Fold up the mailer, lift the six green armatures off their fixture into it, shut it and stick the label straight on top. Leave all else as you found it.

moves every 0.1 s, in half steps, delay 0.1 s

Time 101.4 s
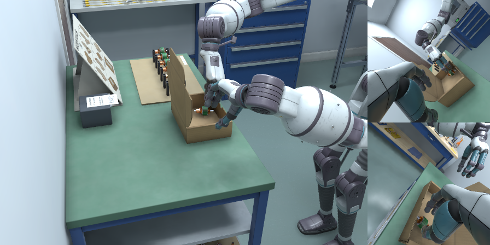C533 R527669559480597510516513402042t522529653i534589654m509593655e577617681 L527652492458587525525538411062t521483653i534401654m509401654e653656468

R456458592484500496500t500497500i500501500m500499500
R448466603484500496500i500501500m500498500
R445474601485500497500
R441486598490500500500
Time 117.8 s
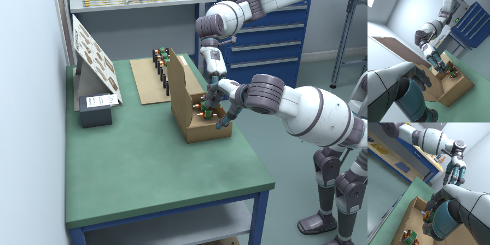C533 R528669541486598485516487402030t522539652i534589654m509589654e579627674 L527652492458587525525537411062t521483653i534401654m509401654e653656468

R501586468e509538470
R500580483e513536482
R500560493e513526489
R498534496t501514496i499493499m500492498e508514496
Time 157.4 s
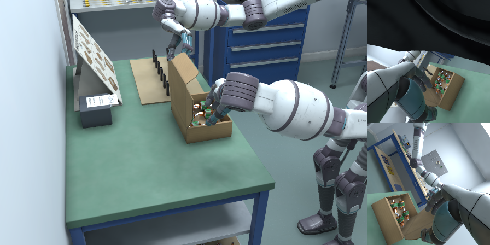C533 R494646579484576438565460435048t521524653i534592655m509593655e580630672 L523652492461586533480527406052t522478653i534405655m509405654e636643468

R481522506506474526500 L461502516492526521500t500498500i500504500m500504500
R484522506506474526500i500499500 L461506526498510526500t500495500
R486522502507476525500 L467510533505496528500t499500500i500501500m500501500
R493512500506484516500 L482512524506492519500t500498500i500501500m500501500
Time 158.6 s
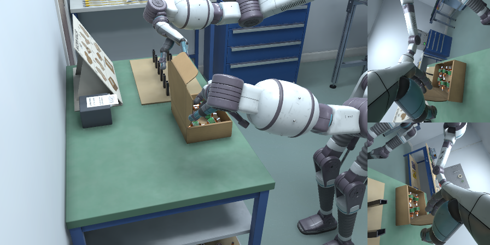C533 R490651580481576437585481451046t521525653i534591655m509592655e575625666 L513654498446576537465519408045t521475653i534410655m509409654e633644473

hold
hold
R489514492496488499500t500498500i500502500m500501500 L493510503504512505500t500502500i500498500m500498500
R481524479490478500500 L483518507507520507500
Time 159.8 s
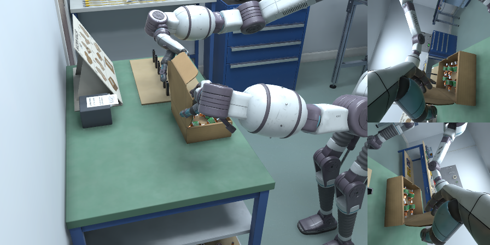C533 R492656565477568431582476448046t521525653i534591655m509591655e579634662 L507658512440568542465525410046t521475653i534409655m509408654e633650481

R516502499496536499500t500502500i500499500 L507500507503474500500t501490498i500505499m500505499
R514500501496536499500t500499500i500499500m500499500 L509500509503470500500t501485497i499507499m499507498
R516498502498538499500t501504500m500498500 L510500510503466500500t501487497i499506499m499508498
R517498500500540497500t501508499i500497500m500496499e542524558 L512498511502464497500t501489498i499505499m499509498
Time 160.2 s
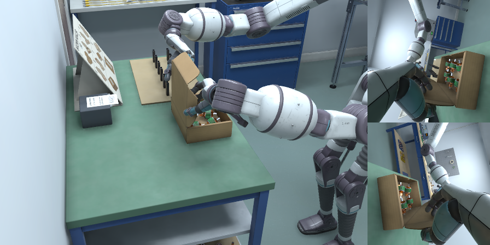C533 R494657565461568438567474430044t520525653i534589655m509590655e588642673 L508658513434568531483526405033t521466652i533415653m509410654e641658482

R516496499498538496500t502513498i499495499m500494498 L510498510504464495500t502491499i500503500
R516496499497536493500t502513498i499495499 L509496511505464494500t502492499i500501501m500507499
R515496496497532493500t501509498i500496499m500495499 L507496510506468495500t502494499i501499501m499505500
R515496493497530493500t501505499i500498500m500498500 L506496512508472496500t503496499i500498500m499503500
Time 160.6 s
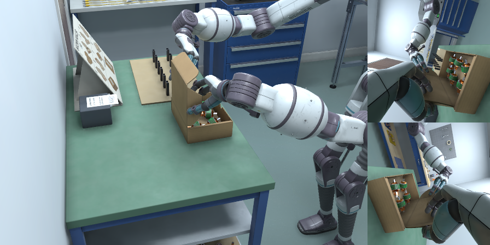C533 R496657565450570449546472416030t521534652i533584654m509584653e594644681 L510658514431570516506528404032t519468653i533418654m510412653e649665485

R514496491495526494500t501502500i500500501m500500501 L505498511507476497500t504497500i500497501
R514496491495524494500t501498501i500502501m500503501 L503498512506476495500t504500500i500497501m499501500
R511496491496522492500t501496501i501503501m500504502 L503498512506478495500t504501501i501497501m499500501
R511496491496520492500t502498500m500503501 L502498514508478496500
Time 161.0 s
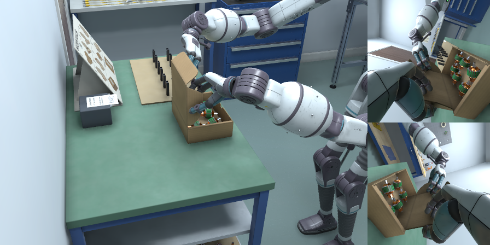C533 R498656564445571457530469410033t519531653i533584654m509584654e597646684 L511657516431572508522532408036t517471653i533415655m510414654e652668488

R510498490494518491500t503500500 L501500516510482497500t505498500
R511498488493516493500t504502500 L500500517510484497500t506496500
R509498487495514494500m499502501 L498500516508488499500t507495500m499497502
R509498484494512495500t505504500m499503501 L497500518507490497500t507494499m500495502
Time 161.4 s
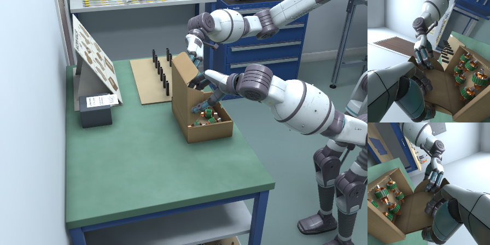C533 R499656562444573461517464408039t519526654i534586655m509585654e599647685 L511657518432573505533536413039t518475654i534414655m509417653e654671492

R509500484495508496500t505505500e502506497 L497500518506494499500t507493499
R507500483495504496500t506506499e500504497 L496502519t506492499m500494502
R506500485498500499500t506506499 L494502518t505492499
R504500484t506507499m501501500 L493502520502502501500t504492499m500496501
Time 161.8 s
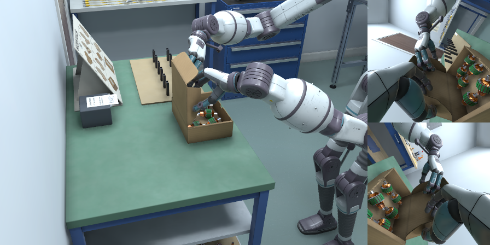C533 R500655559444573461512461409039t520527654i534586655m508587655e599648684 L511657521432573504536539415039t522473654i534414655m509414655e654673495

R503500490499498502500m501500500
R503500500500496500500i500501500 L500502503500504500500m500497500
R507498532504484501500t503506499 L519498477495516496500t501494499
R510490561508472499500t502504499i500501500 L541490453494530495500t500496499i500499500m500498500
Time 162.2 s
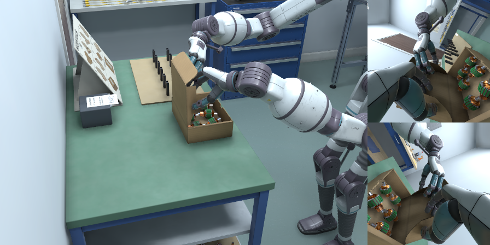C533 R501656558445573461514462409037t524530653i534587655m509588655e598647685 L510657522432573506535539415037t525469653i534414655m509411655e654672493

R511474587504468491500 L555476434500534490500t499498499m500501499
R513460591500470480500t499500500i500501500 L559464432510530483500t498501500i500498500e495462435
R508448582495476469500t498496501m500501500 L550450437519524477500t497504501
R500440564493482465500t497495501 L535444449524520473500t497506501
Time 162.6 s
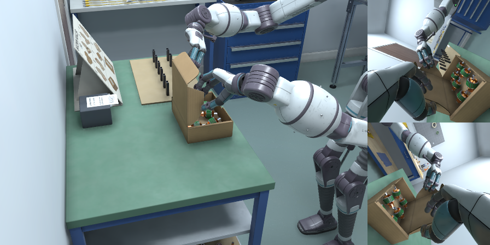C533 R504650574459578452530462413035t524532653i534588655m509588655e597640693 L521651511440577520520539410035t524467653i534412655m509411654e654665480

R484438536496488460500i500501500 L504438454523514468500
R465434514502492460500t498498500 L476434455520508462500t499503500
R443438501506498457500 L452438461516502460500
R432452498508504459500 L442454468515496462500t500502500i500499500m500499500
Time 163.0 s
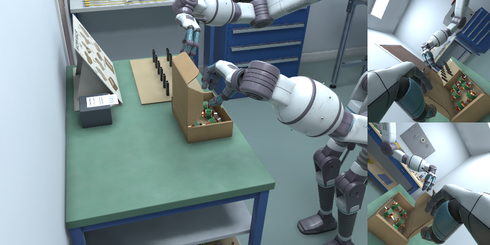C533 R502638580484584448525453416040t522528653i534589655m509588655e587631687 L522639503460584536523548415041t521472653i534411655m509411654e641652474

R437474499506512460500t500498500i500501500m500501500 L444476479516488464500
R448488497503518465500t500499500 L452488488515482469500i500499500
R457498494502522467500t500498500i500502500m500502500 L460498494513476472500t500501500i500499500m500499500
R464500491502526470500t500499500i499500500m500501500 L465500494513474475500t500501500i500499500m500499500
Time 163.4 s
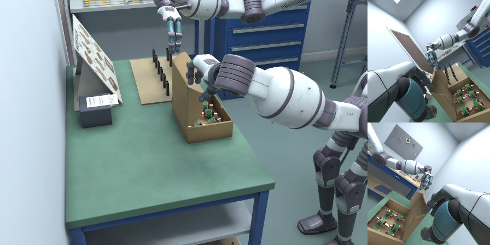C533 R490634580503587451505451413042t521527653i534589655m509589655e579625677 L512635499478587544541549423043t521474653i534410655m509410654e630642474

R468500487503528472500t500498500i500501500m500502500e490486493 L467502494513472475500t500501500i500499500m500499500
R473510483504530474500 L469510495512472474500
R481520472509528474500 L470518508507474473500
R494534461515524476500m500500499 L474532523501476471500
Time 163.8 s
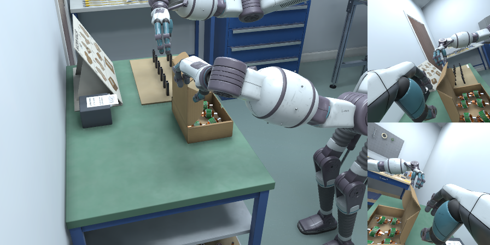C533 R485634577512587452479455413046t521525653i534591655m509591655e577622675 L506636498486587548563545437045t521475653i534409655m509409654e627641476

R510556448524518480500 L482558546489482470500
R523570445529512487500 L490572559481490472500
R519552460522506494500 L496552546484496484500
L500520520492498494500
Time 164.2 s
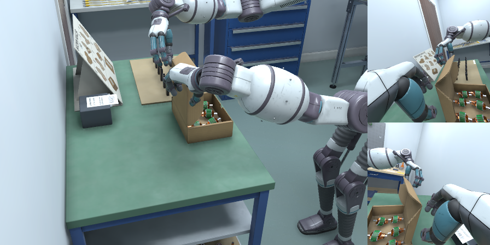C533 R487646568520591465464473411046t521525653i534591655m509591654e575622671 L503647507500591541577526441045t521475653i534409655m509409654e625641479

R500500500502500501500
hold
hold
R499502502 L498502499
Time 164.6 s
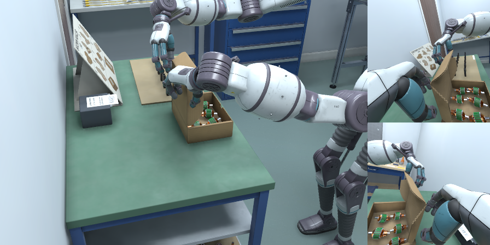C533 R488647567519592466464475410046t521525653i534591655m509591654e575622670 L503648508500592539577525441045t521475653i534409655m509409654e626641479

hold
R499502502
hold
hold
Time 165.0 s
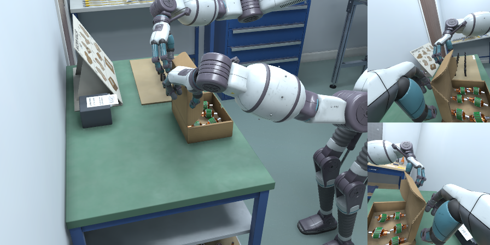C533 R487647567519592466464475410046t521525653i534591655m509591654e575622671 L503648508500592539577525441045t521475653i534409655m509409654e626641479

hold
R524500488497504500500t500502500i500499500m500499501 L514502522505496504500t500499500i500502500m500502500
R546502477493508500500t500503499i500497499m499500500e524522535 L528506543508490506500t500496500i500503500m500501500
R559506476486514499500t500501500i500499500m500499500e539538552 L540512551513482509500t500499500i500501500
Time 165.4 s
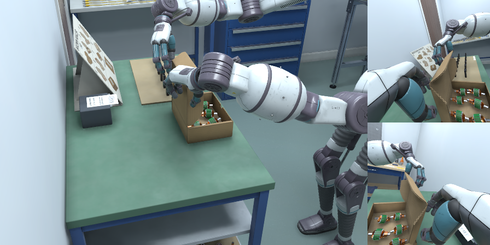C533 R491648565519591464462473412044t521526653i534590655m509591655e577624674 L505649512497591541578528444043t521473653i534411655m509410654e629646480

R558504485479518502500m500499500e550546558 L540504541519480514500
R556510494471516506500e562560557 L541510532522486521500m500501500
R554514500467508511500t502501500 L545516527520496527500t503498500
R550520506468496517500t503502500 L545522520515506531500
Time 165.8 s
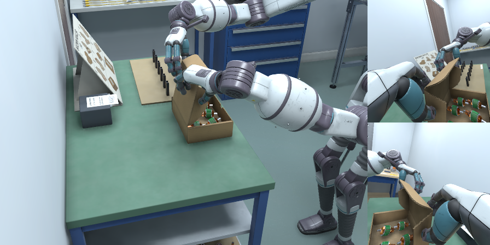C533 R502649562510585448455457422045t519525653i534590655m509590655e588634685 L513650519481584551578544456044t519476653i534411655m509411654e644661485

R547526509472486522500 L546526516511514533500t504497500
R545528510475480524500t504502500 L542528510508520533500t504497500
R542532510477478525500t505503500i500499499 L539532511507522532500t505496500
R539536511481476526500 L536534509502524531500
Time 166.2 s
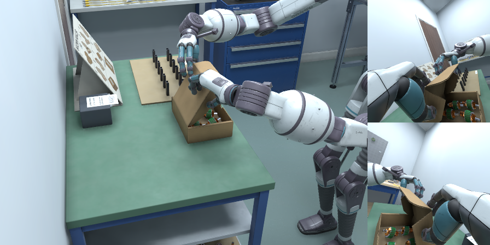C533 R510653564504576435472438426045t520525653i534590655m509590655e599647687 L521655521469575558561563451044t521475653i534411655m509411654e654670489

R536538511483476527500 L535536510498524530500
R532538511487474528500t504503500 L531536508495524531500t503496499
R529538508490476527500i499498500 L527536507493524527500
R518526506496484519500t503503500 L516524504496516516500t501496499
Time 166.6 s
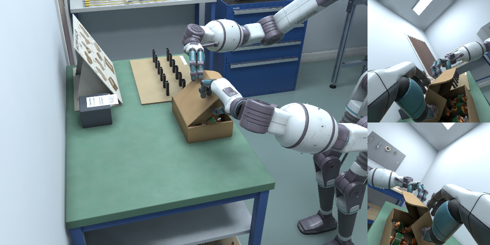C533 R516660566500570429497429430045t522526653i534591654m509590655e606655683 L527661522463570561539571441043t523474653i534410655m509411654e658673491

R509514501 L508510503498508506500
Rt502503500i500497500 Lt500496500
Ri500496500 Lt500496500i499502499
Rt501503499 Lt500496500
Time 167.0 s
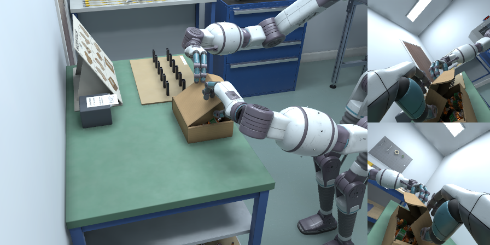C533 R517661566500570428501428430044t523526654i533591655m509590655e606656682 L528663523463570562535572440043t523474653i534410655m509411654e658673491

R502500501506500495500 L500498500497498493500t499496499m500499500
R502496504518506488500i500496499e482466532 L503494500491492481500t499496500
R503490507528510485500t500503500m500501500 L504490498485488472500t499497500i501500500
R504490508533512482500i501496499 L507488497483486468500i501499500m500499500
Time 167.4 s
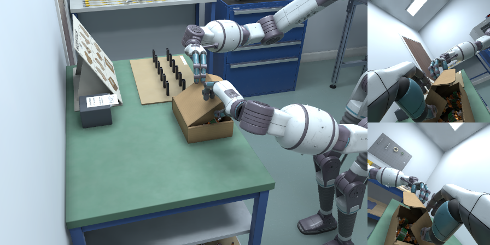C533 R517661567502577436495436423043t522526653i533590655m509590655e603650687 L528662522468576556545564438043t521474654i533411654m509410654e658671488

R505490506531512481500t500501500i501498499 L508490496485486467500t500498499m500499500
R505490506530514479500t499499500 L505488496485486467500i500499500e487480471
R504490508530514479500t499497500i500499500m500501500 L505488496486486468500t501500499i500498500m500499500
R503488510528514478500t499497500i500499500 L506488499486486468500t501501500
